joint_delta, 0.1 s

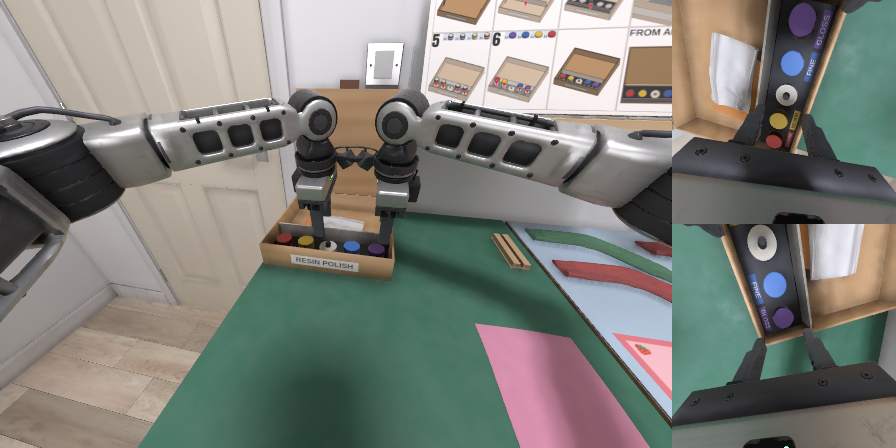R joints 100 22 -87 85 90 -94 -20, 508 -75 115, 17 -2 -99, 98 -14 17, 52. L joints 102 19 -90 79 93 -89 -38, 526 52 115, 17 -3 -98, -97 14 -18, 52. Torso joints 273. Base. Head 3 33. Camera 129 4 367, 84 4 -55, 5 -100 0

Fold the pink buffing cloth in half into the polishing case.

R491578513611520486534500 L494485513558513493576500 B500500500 E500500
